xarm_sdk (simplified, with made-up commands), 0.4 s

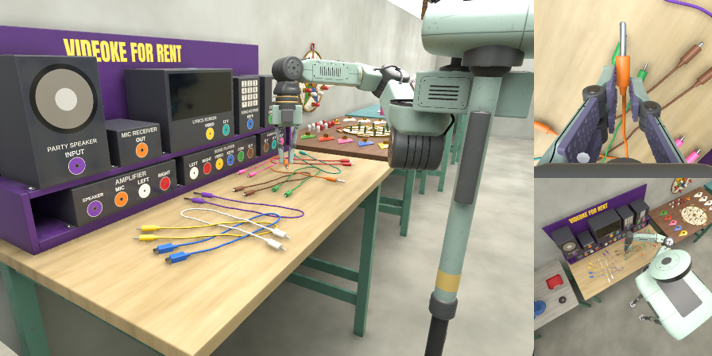R 565 11 108, -8 13 -99, 86 51 0, 13. Base. Camera 93 906 369, 49 -82 -31, -86 -52 1
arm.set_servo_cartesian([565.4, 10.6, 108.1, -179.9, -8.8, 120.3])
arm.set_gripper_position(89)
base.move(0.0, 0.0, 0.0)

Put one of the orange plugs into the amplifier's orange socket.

arm.set_servo_cartesian([588.3, 96.0, 112.5, -180.2, -8.8, 90.3])
arm.set_gripper_position(2)
base.move(-0.2, 0.1, 0.0)
